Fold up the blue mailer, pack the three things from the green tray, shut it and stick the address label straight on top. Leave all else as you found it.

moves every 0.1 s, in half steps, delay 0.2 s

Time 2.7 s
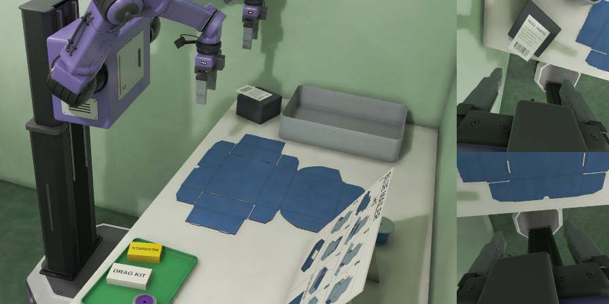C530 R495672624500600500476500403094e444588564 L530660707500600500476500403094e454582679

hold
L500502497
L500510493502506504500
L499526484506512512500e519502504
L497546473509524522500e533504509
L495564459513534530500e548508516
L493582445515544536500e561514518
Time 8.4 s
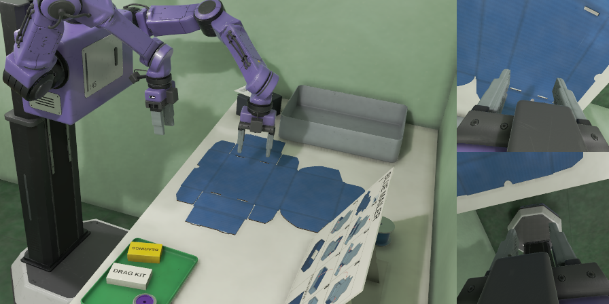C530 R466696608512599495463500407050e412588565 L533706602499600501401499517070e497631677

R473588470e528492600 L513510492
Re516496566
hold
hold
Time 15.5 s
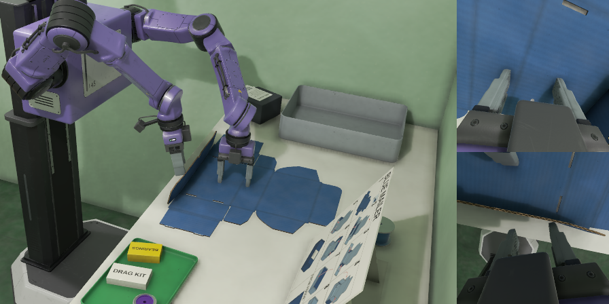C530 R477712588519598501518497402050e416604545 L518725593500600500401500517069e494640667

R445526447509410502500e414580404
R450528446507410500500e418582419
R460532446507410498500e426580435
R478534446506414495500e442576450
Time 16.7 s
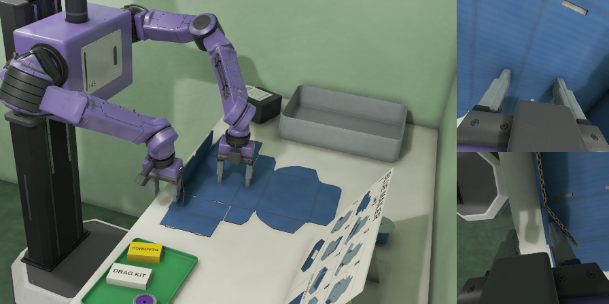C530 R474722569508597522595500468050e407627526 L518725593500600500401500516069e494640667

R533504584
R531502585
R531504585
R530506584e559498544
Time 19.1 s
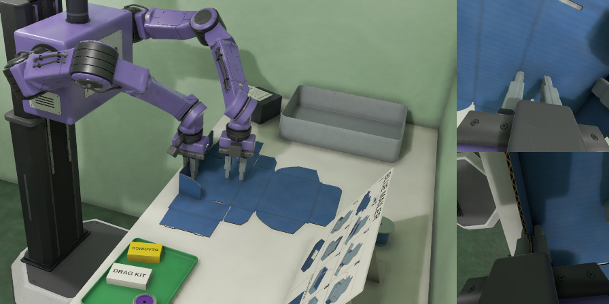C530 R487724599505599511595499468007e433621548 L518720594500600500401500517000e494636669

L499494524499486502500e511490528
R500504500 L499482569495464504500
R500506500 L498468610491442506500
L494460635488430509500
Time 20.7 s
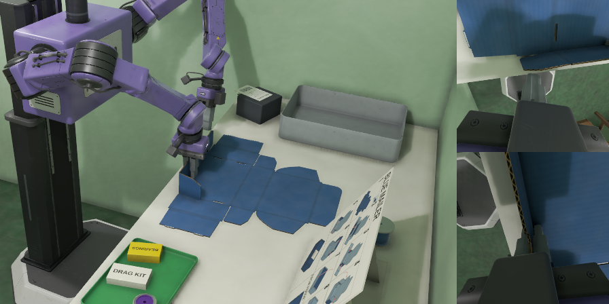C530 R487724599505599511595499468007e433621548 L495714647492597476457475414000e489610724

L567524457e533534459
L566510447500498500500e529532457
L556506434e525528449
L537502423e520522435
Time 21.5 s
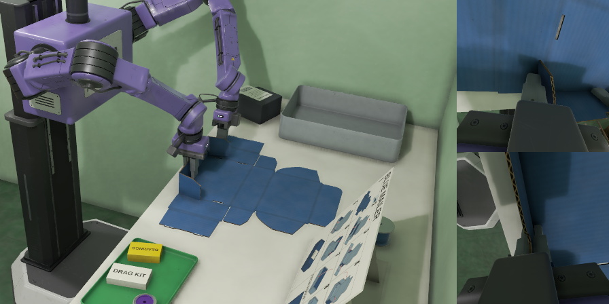C530 R487724599505599511595499467007e433621548 L508722631491597476469474409000e497618709

L466500432
L475500457
hold
L496500495
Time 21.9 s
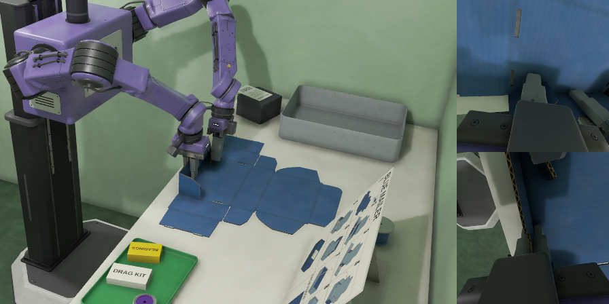C530 R487724599505599511594499467007e433621548 L504722618492597476469474409000e496618697

hold
hold
L544494505e511520518
L584486510499500502500e519534531
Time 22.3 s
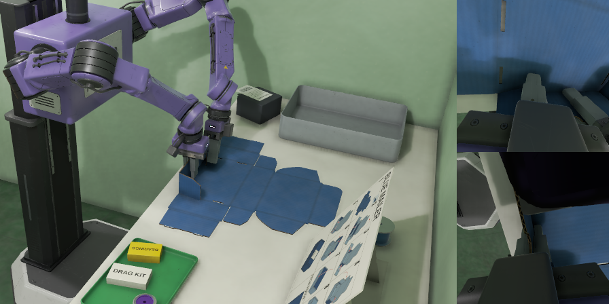C530 R487724599505599511595499467007e433621548 L502722615492597475469474409000e496617694

L612470523489500504500e524546562
R497504498 L614456535478500509500e519548589
R490490487507498500500 L605440543463500513500e514556615
R478472476515498496500 L597428544451502516500
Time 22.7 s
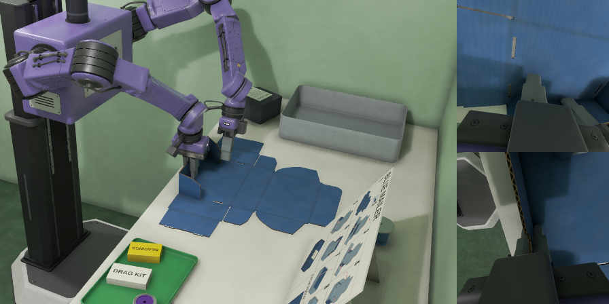C530 R487724599505599511595499468007e433621548 L517718618490595471469469410000e499623702

R466456462525498493500 L591426535437504521500
R457450453530498493500 L586432521431508523500
R452450447533498492500e381528402 L585446506427510525500
R452452444534498491500e372542408 L586458494425510527500
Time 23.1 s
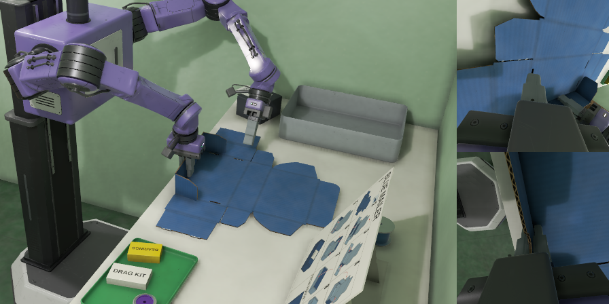C530 R483718594507597522595500469007e423621538 L532707623479580445473441424000e501635721

R450452446534496491500 L591472485424508528500
R454454448533496489500 L588480478427504528500
R465466464525498493500 L557482457448500524500
L518482431474498518500
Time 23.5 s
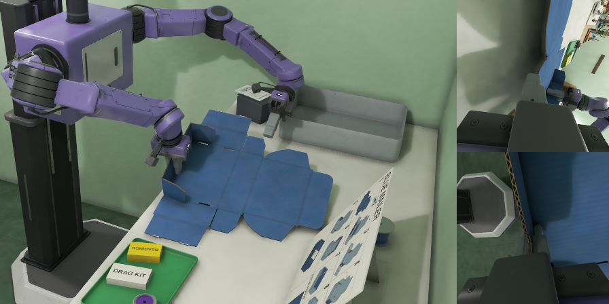C530 R476711586512592537596500471007e407626527 L544701622466553422480415451000e502648720

L488492412492498511500
L477508406
L475524409
L475530412
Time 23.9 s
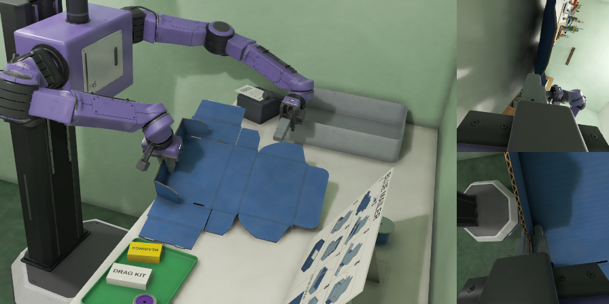C530 R472708583514589544596499471007e395630522 L548699612462536415489407466000e503657708

L474532414
L476530418
L481522439
hold
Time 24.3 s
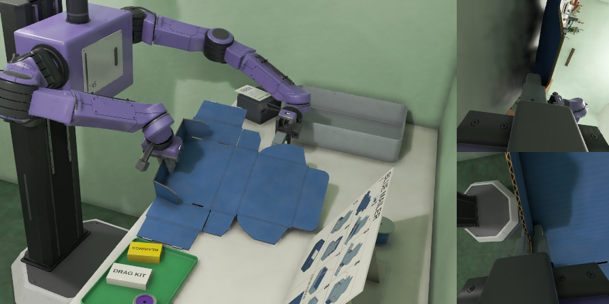C530 R472708583514589544596500471007e395630522 L543704596462535415490407466000e503661695

hold
hold
hold
hold
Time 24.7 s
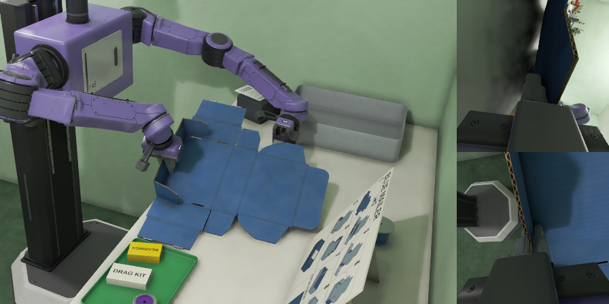C530 R472708583514589544596500471007e395630522 L542706592462535415490407466000e502662692

R502526504482500504500 L499504504
R502554507463500510500 L498506506498500499500
R503576512446500515500e618444562 L497510510497502498500
R505580514443498517500e629448578 L499510512496502495500
R500568510456498515500 L499508512496502495500
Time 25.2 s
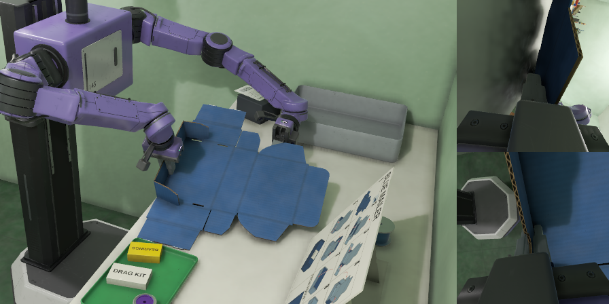C530 R473713583511593534596499471007e404625526 L542706593462535415489407466000e502662693

R496554505473496513500 L493502510496500495500
R494540501 L467486511e506492556
R494534501 L439470515498500499500
R494528501 L413464517
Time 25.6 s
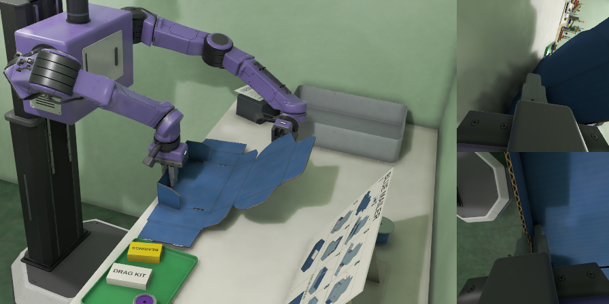C530 R474723585507599513595497470007e417621534 L541708595463535414487406468000e503663697

L397472518
L394488519
L393502517
L401512516
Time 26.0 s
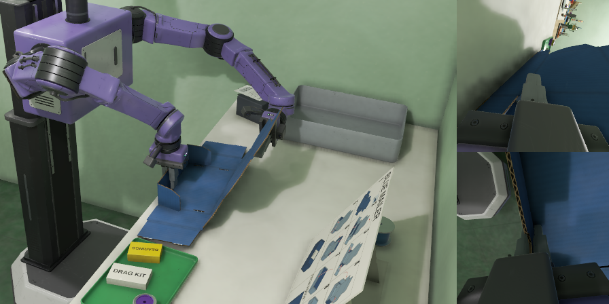C530 R474724585506599511595498470007e418621535 L531703598464533413486406470000e503659709

L410518513
L443516510
L470510507
L487506500
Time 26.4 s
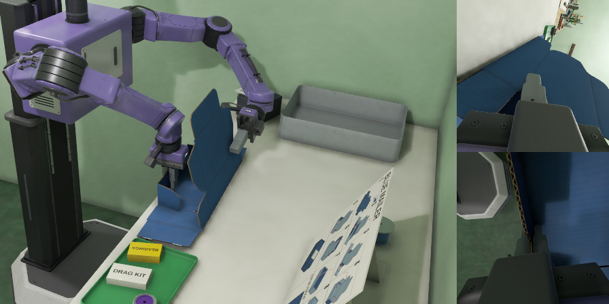C530 R474724585506599511595498470007e418621535 L514704602463534413486406469000e501657721

hold
hold
L516522495510518500500
L537538497517534497500
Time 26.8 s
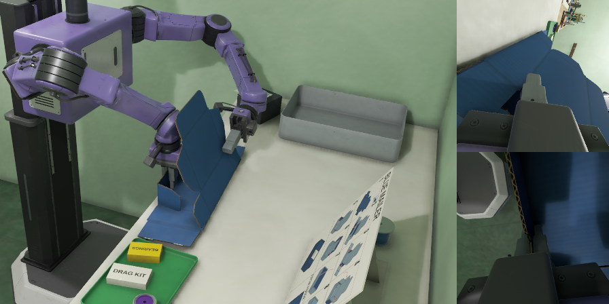C530 R473724585506599511596498471007e418621534 L512704603463534414486406469000e501656722

L553550509525532493500
L557552527527518490500
L549548549527494487500
R497524500500500503500 L539540561528476486500e492468551
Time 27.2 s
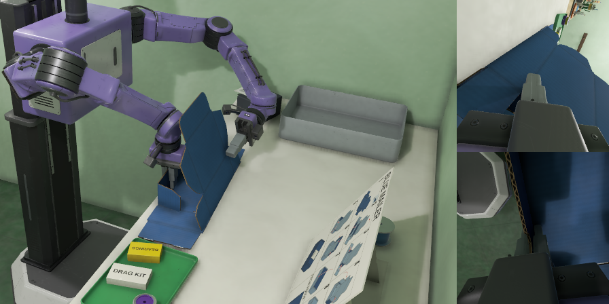C530 R473724585505599511596498471007e419621535 L517709603453542423479409463000e503656712

L528532570529460484500
L515524571531454481500
L488514550535462473500
L462506524541474468500
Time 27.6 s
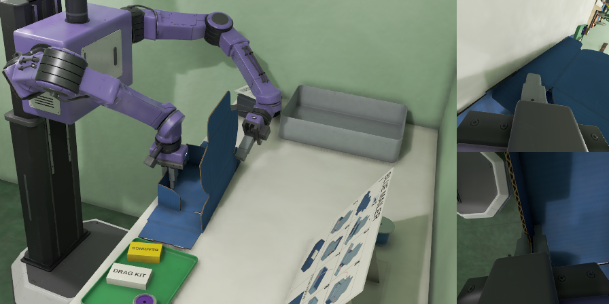C530 R474724585505599511596499471007e419621535 L523715613467557425478418447000e502649721

L447498491549484467500
L448494469558488466500
L467490451559490467500
L485488439558492468500
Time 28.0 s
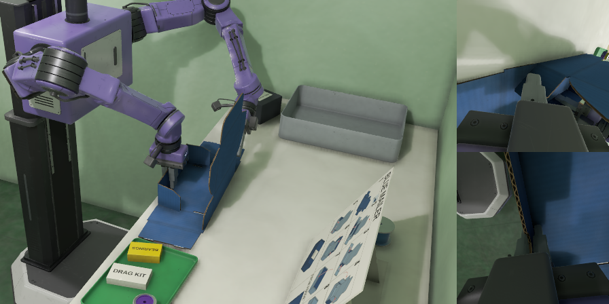C530 R474724585505599511596498471007e419621535 L517716616489577437475436427000e499625713

L502488427547492473500
L512490420534494478500
R497524500 L520492413519496484500
L518488419512498491500
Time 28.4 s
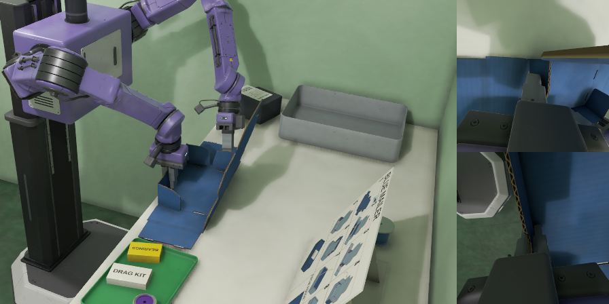C530 R473724585505599511596498471007e419621535 L513714608505591460470463412000e490608689

L501462466518500503500
L485432521528502516500
L494420565546502529500e505488526
L512426581558502536500e514512511
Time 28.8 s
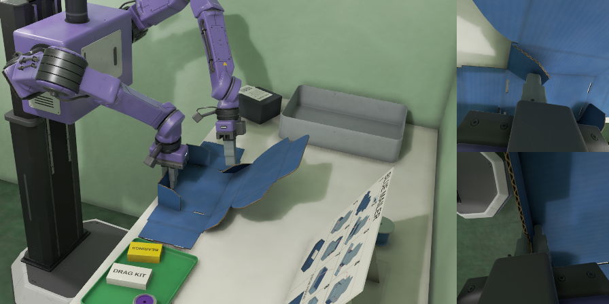C530 R473724585505599511596499471007e419621535 L515710597511595472470476407000e483607675

L521452563549502531500
L517474535530502520500
hold
hold
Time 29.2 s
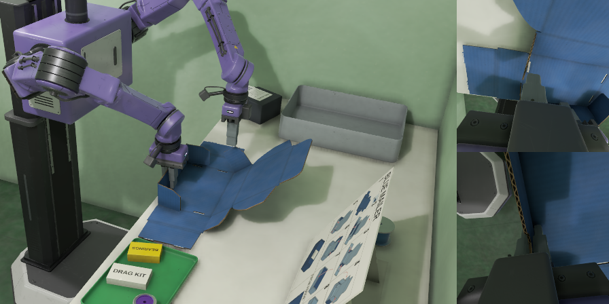C530 R473724585505599511596498471007e419621535 L516700608497600496472495404000e484607676

L503502500
hold
hold
hold
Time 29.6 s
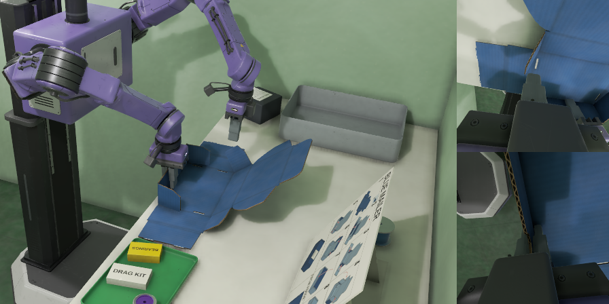C530 R473724585505599511596498471007e419621535 L516698609494600501472500404000e485609676

L507504498
L507506498
hold
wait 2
L504502498502500501540
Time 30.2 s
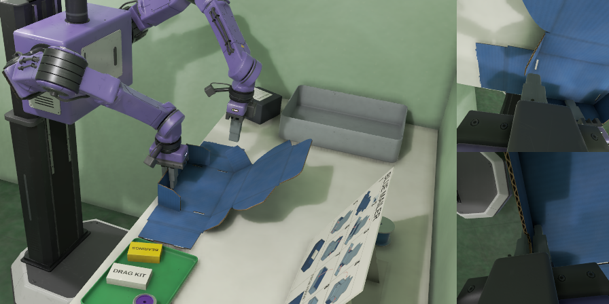C530 R473724585505599511596498471007e419621535 L517699609494600501472500404000e485609675

L504502498502500501540
L504502498502500501540
L501504498500500500520
hold
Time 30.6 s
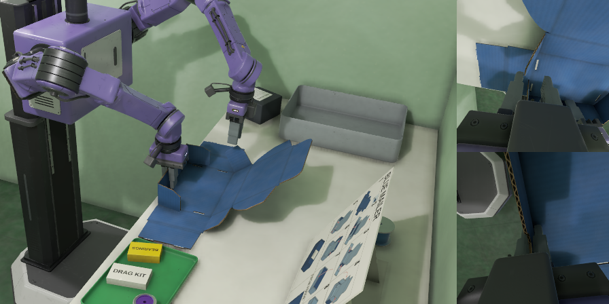C530 R473724585505599511596498471007e419621535 L517699609493600502471500404054e485609675

hold
L504502498
L512516494503500510500
L521536488508500523500
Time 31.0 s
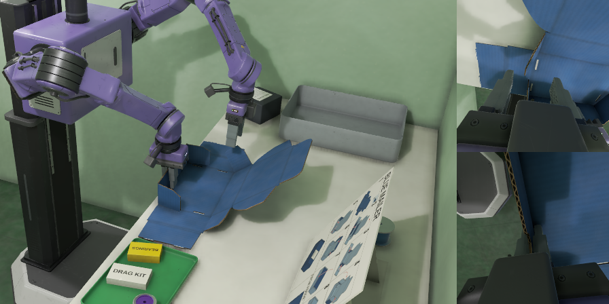C530 R473724585505599511596498471007e419621535 L517699609494600502472500404060e485609675

L518560486508500526500
L507576488506500519500
R498518499 L494584491
R501510498 L486586495
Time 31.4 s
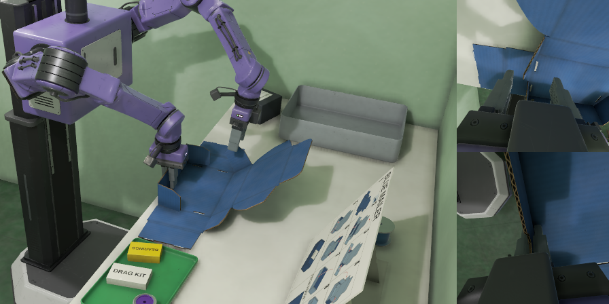C530 R473724585505599511596499471007e419621535 L519704608483598505472500404060e489619671

R501506498 L489568494
L492542497
hold
hold
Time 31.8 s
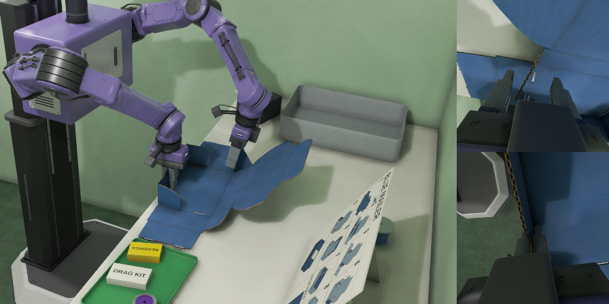C530 R474724585504599511596500471007e419621535 L517717607481598506472500404060e490625668

hold
hold
hold
hold
L500500500
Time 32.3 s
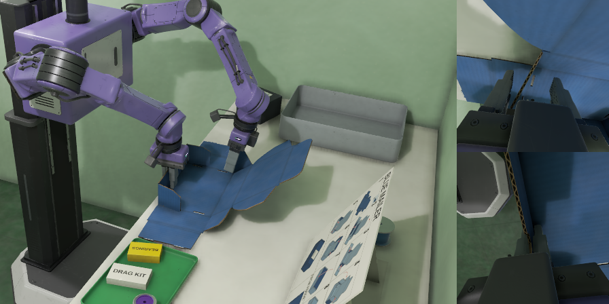C530 R474724585504599511596500471007e419621535 L517718607481598506472500404060e490625668

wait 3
L500502500500500500460
L500502500500500500460
L500500500500500500460
L501500498500500500479
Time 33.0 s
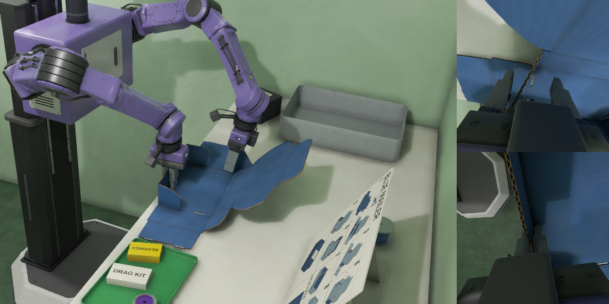C530 R474724585504599511596500471007e419621535 L516718607481598506472500404052e490625668

hold
hold
Le508508509
Le519518521
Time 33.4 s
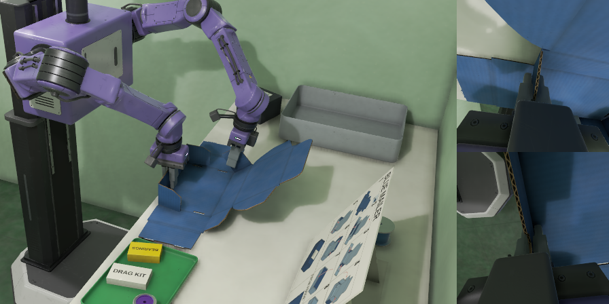C530 R474724585504599511596500471007e419621535 L516718607481598506471500404006e490624668

L500502500e529530531
Le533538539
L500502500499500502500e535548541
Le533554539
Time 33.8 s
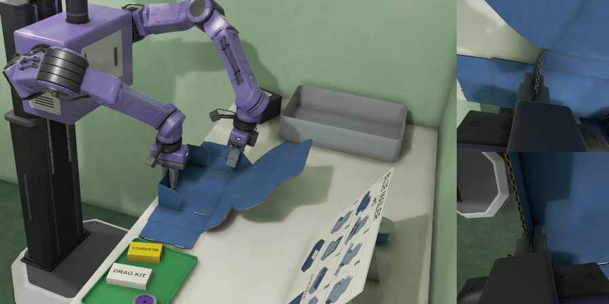C530 R474724585504599511596500471007e419621535 L516718607482598506471500404006e492627670

R501506498 L500502503498500496500e529546541
R504504501 L498504506494498478500e518506546
R507504508500498500500 L496506515490498460500
R513504517500494500500 L497508530488494449500
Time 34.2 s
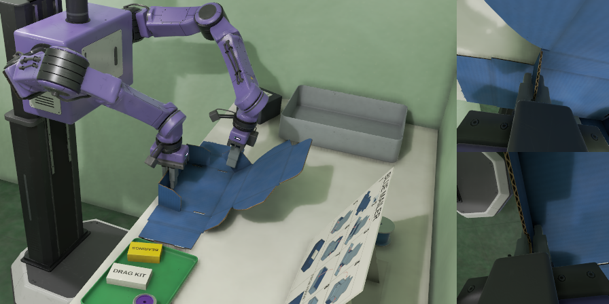C530 R474724585504599511596500472007e419621535 L516718607485599504471500404006e498634679

R520504527500492500500 L501510546486492445500e490426550
R524504535500490500500 L503512557487490443500e481424539
R526504539500488500500 L505514561488490442500e473426520
R524504538500488500500 L504514558488488442500e465428494
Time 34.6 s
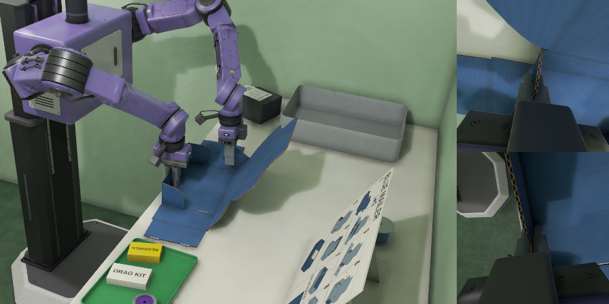C530 R476724588503599512597500475007e422621537 L516719612515599496475500403006e497623687

R522504534500490500500 L502516554490490443500e461440471
R520504530500492500500 L503516547491490441500e463458453
R517504525500494500500 L503516537492492447500e477484453
L502514524495494464500e491502466
